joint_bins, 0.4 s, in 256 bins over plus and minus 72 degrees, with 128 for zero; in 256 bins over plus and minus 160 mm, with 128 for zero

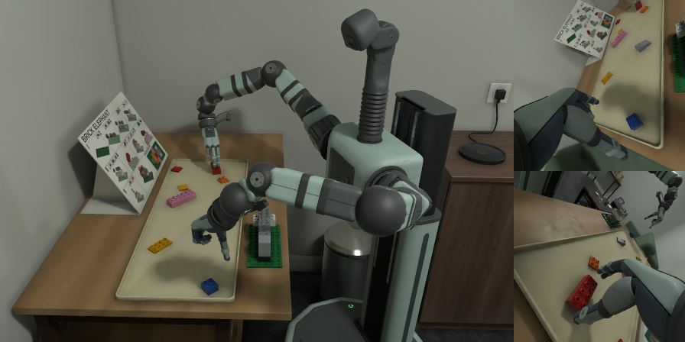R joints 155 56 -10 78 38 -73 -153, 383 -485 829, -1 0 -100, 10 100 0, 74, tips 13 -4 105, 20 83 105, 6 82 105, -8 34 55. L joints 128 43 66 96 49 -27 -81, 528 145 927, 0 0 -100, -55 84 0, 59, tips 12 11 103, 13 -86 105, 5 -37 63, -8 -34 56. Torso joints 572. Base. Camera 674 980 1586, -26 -84 -48, -96 29 0

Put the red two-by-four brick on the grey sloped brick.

127 128 128 128 127 128 128 235 128 128 128 128 128 128 128 128 128 128 128 128 128 128 128 128 128 128 128 189 128 128 128 128 128 128 128 128 128 128 128 128 128 128 128 128
